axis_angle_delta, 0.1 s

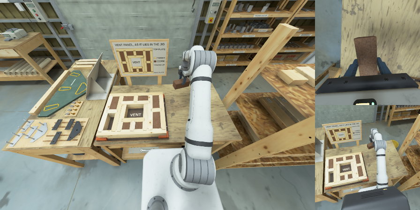R 736 -98 174, 0 0 -100, -96 -28 0, 56. Base. Head -2 52. Camera -1 147 779, 62 -2 -79, -4 -100 0

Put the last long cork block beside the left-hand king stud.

position: -2.9 5.0 0.1; rotation: 0.00 0.08 1.00 6.5; gripper: 4.4
base: 0.0 0.0 0.0
head: 0.0 -0.2
